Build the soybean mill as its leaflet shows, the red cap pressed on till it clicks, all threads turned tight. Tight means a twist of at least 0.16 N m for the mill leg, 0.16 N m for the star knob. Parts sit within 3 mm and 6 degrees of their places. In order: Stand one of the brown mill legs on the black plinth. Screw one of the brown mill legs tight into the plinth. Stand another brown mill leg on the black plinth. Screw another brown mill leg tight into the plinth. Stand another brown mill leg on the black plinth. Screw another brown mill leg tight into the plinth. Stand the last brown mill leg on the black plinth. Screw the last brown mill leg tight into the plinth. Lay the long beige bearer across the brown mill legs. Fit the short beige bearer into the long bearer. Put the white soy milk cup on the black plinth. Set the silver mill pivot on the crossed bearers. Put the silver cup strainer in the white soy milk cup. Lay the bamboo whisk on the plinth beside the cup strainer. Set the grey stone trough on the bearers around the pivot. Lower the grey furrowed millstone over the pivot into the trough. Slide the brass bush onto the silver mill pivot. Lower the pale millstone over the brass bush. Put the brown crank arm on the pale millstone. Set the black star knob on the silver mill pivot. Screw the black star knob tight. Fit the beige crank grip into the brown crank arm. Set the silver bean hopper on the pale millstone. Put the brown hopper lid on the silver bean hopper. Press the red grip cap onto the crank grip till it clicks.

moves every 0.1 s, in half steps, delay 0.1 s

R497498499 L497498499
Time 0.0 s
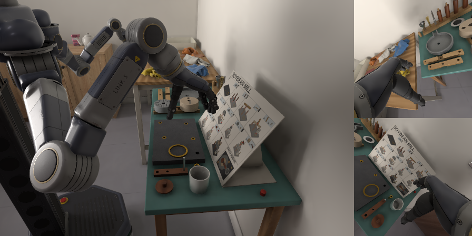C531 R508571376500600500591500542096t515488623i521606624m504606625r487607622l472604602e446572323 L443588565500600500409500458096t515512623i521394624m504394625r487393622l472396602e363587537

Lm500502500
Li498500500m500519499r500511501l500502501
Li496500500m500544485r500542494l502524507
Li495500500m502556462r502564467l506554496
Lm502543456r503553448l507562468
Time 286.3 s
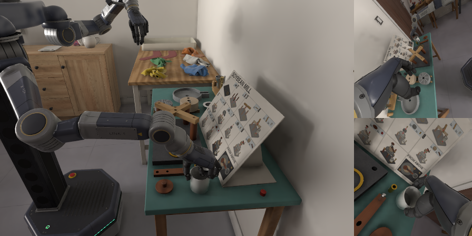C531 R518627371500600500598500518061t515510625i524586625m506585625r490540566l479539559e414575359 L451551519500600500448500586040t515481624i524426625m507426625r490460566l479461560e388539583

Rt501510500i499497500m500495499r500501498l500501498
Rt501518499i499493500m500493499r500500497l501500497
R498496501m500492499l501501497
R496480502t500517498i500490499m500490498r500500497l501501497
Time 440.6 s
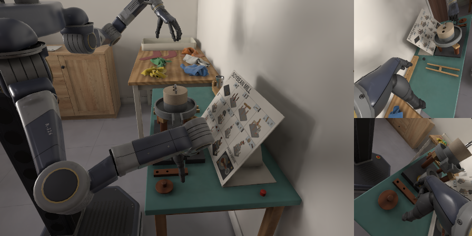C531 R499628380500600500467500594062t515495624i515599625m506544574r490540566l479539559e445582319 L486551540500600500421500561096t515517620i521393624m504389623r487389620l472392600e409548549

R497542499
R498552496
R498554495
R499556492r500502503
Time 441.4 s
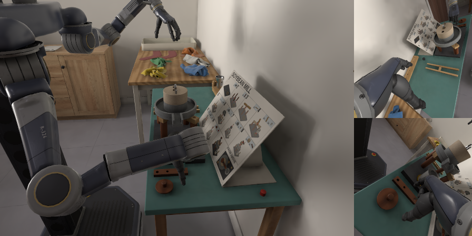C531 R500630380506600507467495594062t515495624i515599625m506544574r490540566l479539559e442586320 L485551540500600500421500561096t515517620i521393624m504389623r487389620l472392600e410548549

R503504503495500504500r500501501
Rr501500500
R496504500
R497502499r500500499 L497498499
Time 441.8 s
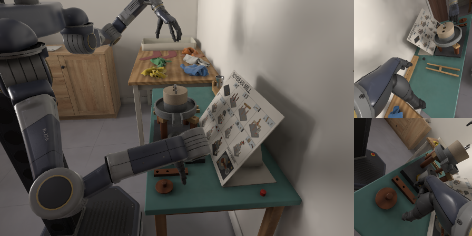C531 R500630381506599508466494594061t515496624i515599625m506544574r490541567l479539559e442587320 L486551540500600500421500561096t515517620i521393624m504389623r487389620l472392600e410548549

R499500498
R499496498
R499482498
R497462499r500499500e509480492
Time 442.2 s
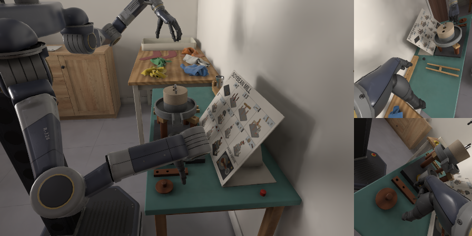C531 R500629381505600507467495594061t515496624i515599625m506544574r490541566l479539559e442586320 L486551540500600500421500561096t515517620i521393624m504389623r487389620l472392600e410548549

R497448499e512474488
R497446499e511478491
R497458499e510484493
R497472499
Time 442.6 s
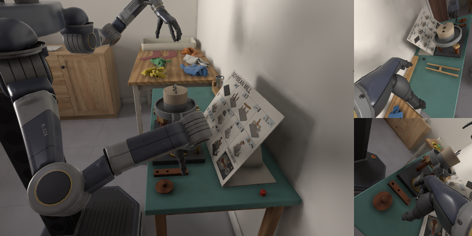C531 R500619381505600506467496594061t515496624i515599625m506544574r490540566l479539559e444582318 L486551540500600500421500561096t515517620i521393624m504389623r487389620l472392600e409548549

hold
R499496498
hold
hold
R507492512497514503500t500506500i500495500
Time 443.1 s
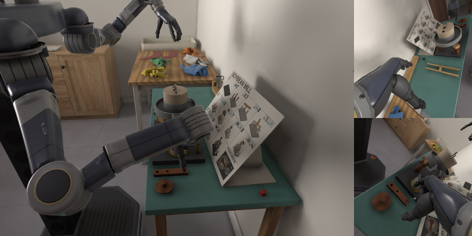C531 R500616381505600507467495594061t515496624i515599625m506544574r490540566l479539559e445580317 L486551540500600500421500561096t515517620i521393623m504389623r487389620l472392600e410548549

R520484526494528507500t500513500i500488500
R524486531492534508500t500513500i500488500
R524492529492532508500t500512500i500489500
R512504519495520504500t500512500i500488500
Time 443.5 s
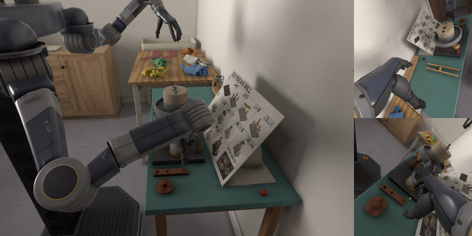C531 R504614385501600502483498599045t515506624i515589626m506544574r490540566l479539559e448579319 L486551540500600500421500561096t515517620i521392623m504389623r487389620l472392600e409548549

R502514505t500512500i500489500 Li500496498
R499512498t500510500i500489500
R499506498t500509500i500489500
Rt500507500i500495500
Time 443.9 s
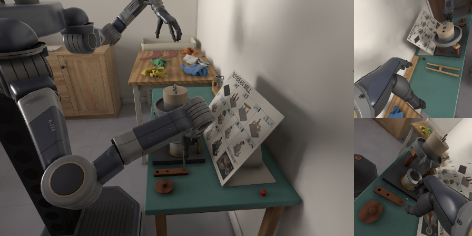C531 R506616387499600500492500600025t515519624i515575626m506544574r490540566l479539559e449580320 L486551540500600500421500561096t515517620i521393623m504389623r487389620l472392600e409548549

Rt500502500i500495500
R497500499i500499500
Rt500505499i500491498m500500499r500501499
R497502499t500502500i500499500m500499500
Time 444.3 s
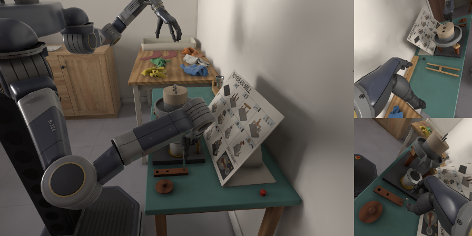C531 R506616388499600500492500600017t515524624i516569626m506544574r490540566l479539559e449580320 L486551540500600500421500561096t515517620i521393623m504389623r487389620l472392600e409548549

R499510498t500507498i500492498m500500499l500500499
R499520498t500499501i500503501m500500501l500500501e496502500
R497530499i499502500r500500501
R497534499500502500500l500500501
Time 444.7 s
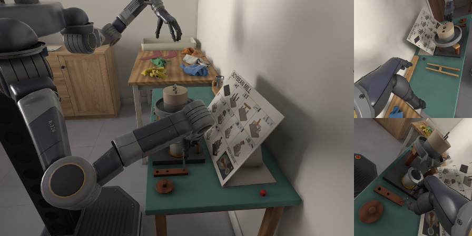C531 R506619388499600500492500600009t515529623i516563625m506543573r490541565l479539559e449580320 L486551540500600500421500561096t515517620i521393623m504389623r487389620l472392600e409548549

R497528499t500499500
R499520498i500501500
R499512498
R497504499
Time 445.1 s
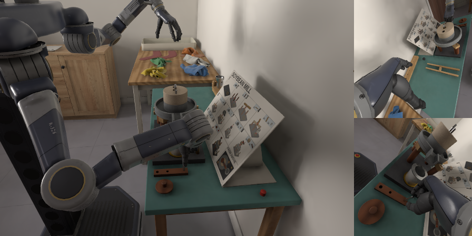C531 R506625387499600500493500600014t515526625i515567625m506544575r490541566l479539560e447583321 L486551540500600500421500561096t515517620i521393623m504389623r487389620l472392600e409548549

R497500499
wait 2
Rt500505500i500496500
hold
Rt500505500i500496500
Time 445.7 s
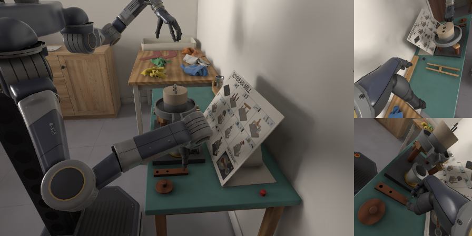C531 R506626387499600500493500600014t515526624i515567625m506544575r490541566l479539560e447583321 L486551540500600500421500561096t515517620i521393623m504389623r487389620l472392600e409548549

Rt500504500i500496500
Rt499504500i500496500
Rt499504500i500496500
Rt500504500i501495500
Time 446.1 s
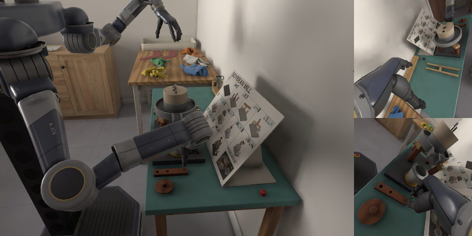C531 R506626388499600500493500600005t515532624i515562625m506543575r490541566l479539560e447583321 L486551540500600500421500561096t515517620i521393623m504389623r487389620l472392600e409548549

Rt500505500i500495500
Rt500505500i500495500
Rt500501500i500499500
Rt501504498i501495498m500500499r500500499l500500499
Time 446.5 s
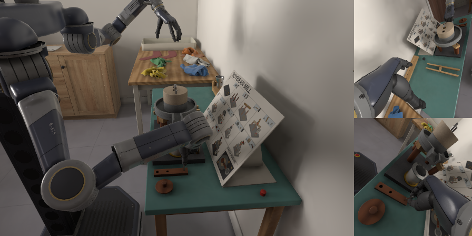C531 R506626388499600500493500600000t515537625i516557626m506543575r490541566l479539560e447583321 L486551540500600500421500561096t515517620i521393623m504389623r487389620l472392600e409548549

Rt501508496i501491496m500500497r500500497l501500497
R499490498
R499470498t501509497m500500497r500500497
R502446495500508500500i501493498m500500497r500500497l501500497
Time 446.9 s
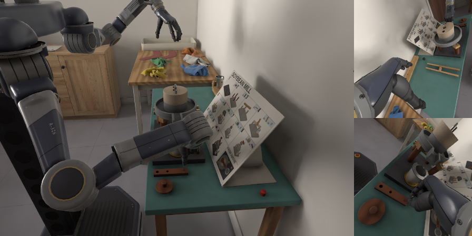C531 R506625387499600500493500600000t515537624i516556625m506544572r490541564l479539558e447583321 L486551540500600500421500561096t515517620i521392623m504389623r487389620l472392600e409548549

R506424489500522500500m500500497e502472479
R513416479500542500500m500500497r500500497e492470471
R520422467500566500500t500506499i501494498m500500497r500500497l500500498e479476468
R528438459500580500500t500503500i501496499m500500497e472484471
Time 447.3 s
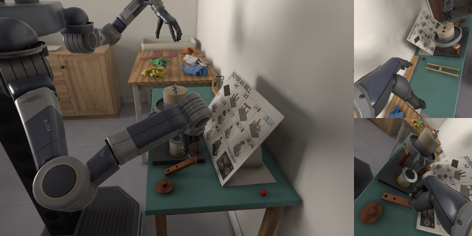C531 R508610385499600500510500599000t515539624i516556625m506544569r490540561l479539555e447578317 L486551540500600500421500561096t515517620i521392623m504389623r487389620l472392600e409548549

R530458459500582500500t500501500i500498499m500500497r500501498l500501499e472492477
R530472459502584499500t500500501i500500501m500500507r500500507l500500506e477494482
R523484468502568499500t500502501i500498501
R511494484500532500500
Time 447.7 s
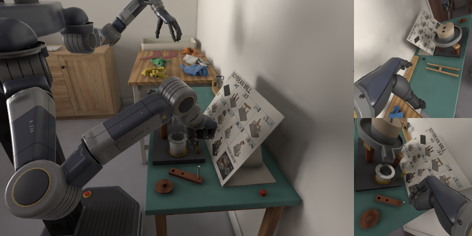C531 R514600376499600500567500575000t515541624i516553625m506544567r491541560l479540554e441575312 L486551540500600500421500561096t515517620i521392623m504389623r487389620l472392600e409548549

Rt500502499i500498499
Rt500508497i501492497m500500499r499500499l500500499
R497498499500500500500t500506498i501494498m500500497r500500498l500500498
Rt500503499i500499500m500499498r500500498
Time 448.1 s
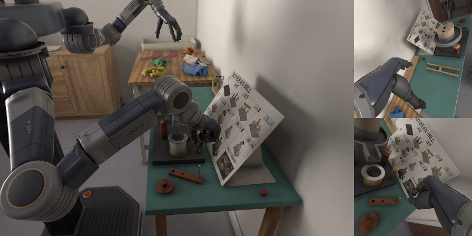C531 R516599374499600500576500564000t515541624i516553625m506544574r490540566l479539560e440575311 L486551540500600500421500561096t515517620i521392623m504389623r487389620l472392600e410548549

Rt500488503i499516503m499500514r500500498
Rt499471503i501534502m498512537r499500500
Rt500452500i505545500m499543551r500500501l500500501
Rt501460498i507537497m499555539r500500502
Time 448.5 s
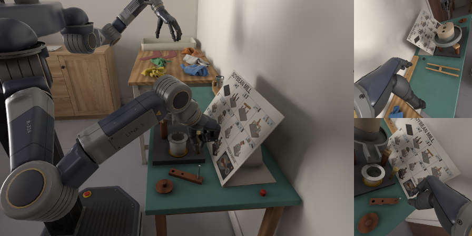C531 R516599374499600500577500564008t514532627i516567628m506543587r490540564l479539558e440575311 L486551540500600500421500561096t515517620i521392623m504389623r487389620l472392600e409548549

Rt501471495i506523495m502545517r500500502l500500502
hold
Ri502504499m501514499
Ri501501500
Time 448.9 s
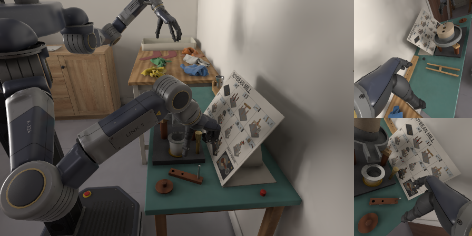C531 R516599374499600500577500564096t515490623i523604624m506597626r490540566l478539560e440575311 L486551540500600500421500561096t515517620i521392623m504389623r487389620l472392600e409548549

R498504501500494500500t500512502i501488502m500492500
R500518504501482497500t500518502i500485502m500489500
R499532507501468497500i500487500m500489499
R499544512503452497500t500511500i500491500m500489500
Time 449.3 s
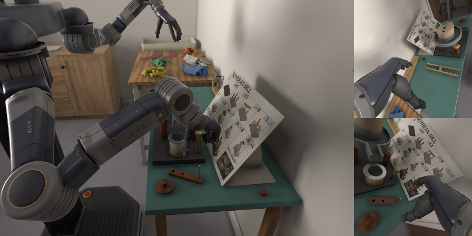C531 R516601375500600501572500569084t515497625i524596626m506596626r490540566l478539560e440576312 L486551540500600500421500561096t515517620i521392623m504389623r487389620l472392600e409548549

R497552514503448497500t500510500i500490500m500488500
R499550512503456497500t500512500i500488500m500488500
R499540507502470499500t500511500i500490500m500488500
R497528503500484500500i500496500m500495500e505504507
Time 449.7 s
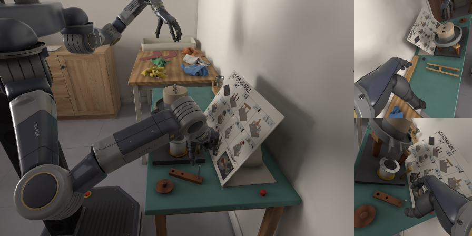C531 R516611378501600503544497590056t515512625i524583626m506583625r490540566l478539560e442580315 L486551540500600500421500561096t515517620i521392623m504389623r487389620l472392600e410548549

R496518500t500502500i500495500m500495500e500502500
R498510496i500498500m500499500e498502501
R499504498t501510498i499492499m500493499r500500498l501500498
Rt500503499i500497499m500498499r500501500l501500500
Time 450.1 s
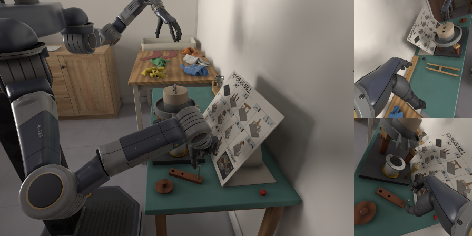C531 R516616378501600503538497593043t515518625i524576626m506576625r490540566l478539560e442581316 L486551540500600500421500561096t515517620i521392623m504389623r487389620l472392600e409548549

Rt499500500i500499500m500499500r500500501
Rt499496501r500500501l500500501
hold
R497504499i500501500
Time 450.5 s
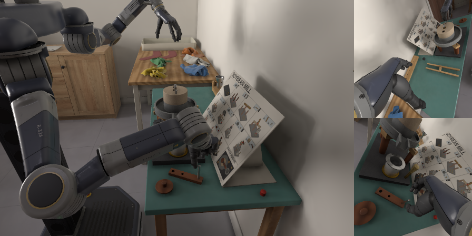C531 R516616378501600503538497593038t515520624i524573625m506574625r490540566l479539560e442581316 L486551540500600500421500561096t515517620i521392623m504389623r487389620l472392600e409548549

R497512499
R499524498
R499536498
R497546499
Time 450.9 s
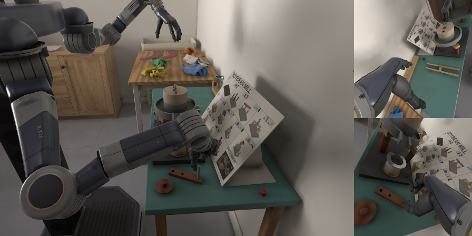C531 R516619378501600503538497593040t515520625i524574625m506574625r490540566l479539560e441583317 L486551540500600500421500561096t515517620i521392623m504389623r487389620l472392600e409548549

R497552499 Li500497498
R499554498e491518510
R497546499e494514507
R497534499e494512507
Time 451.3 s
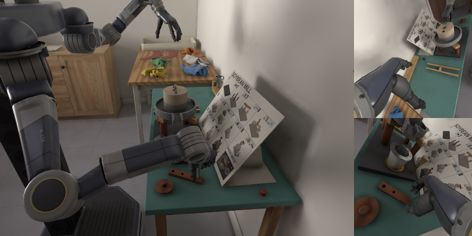C531 R516631378501600503538497593040t515520625i524574625m506574625r490540566l479539560e439587319 L486551540500600500421500561096t515517620i521392623m504389623r487389620l472392600e409548549

R499526498e497510508
R500516500e498506505
R498508501e501502502
R497504499
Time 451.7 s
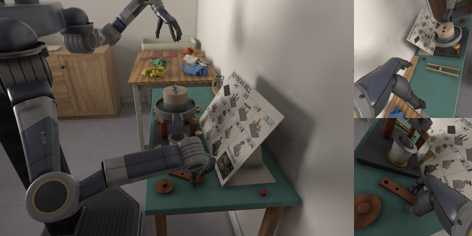C531 R516637378501600503538497593040t515520625i524574625m506574625r490540566l479539560e438590321 L486551540500600500421500561096t515517620i521393623m504389623r487389620l472392600e409548549

hold
Rt501500500
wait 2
Rt501507500i500493500m500494500
Rt501512500i500488500m500488500
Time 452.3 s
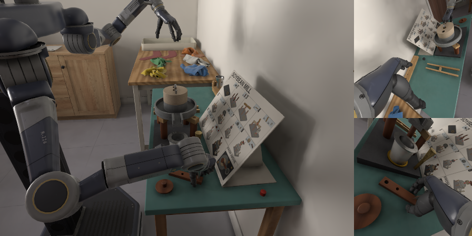C531 R516637378501600502538497593039t514520625i524574625m506574625r490540566l479539560e438589321 L486551540500600500421500561096t515517620i521393623m504389623r487389620l472392600e410548549

Rt501513500i500488500m500488500
Rt501508498i500498499m500498499l500500499
Rt501515496i499494498m500495498r500500497l500500498
Rt502525492i498490497m500491496l501500497
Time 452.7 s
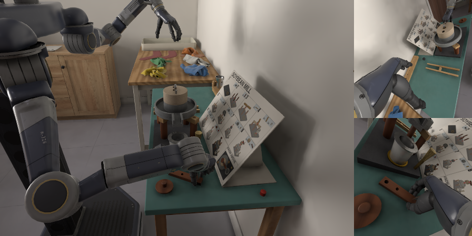C531 R516637378501600502538497593024t515526625i524565625m506565625r490540566l478539559e438589320 L486551540500600500421500561096t515517620i521393623m504389623r487389620l472392600e410548549

R498494501t502525491i498487496m499488495r500500497
R498474501t502525491r500500497l501501497
R498446501502502499500i499487496m499488495r500500497
R496420506502504499500l500500498
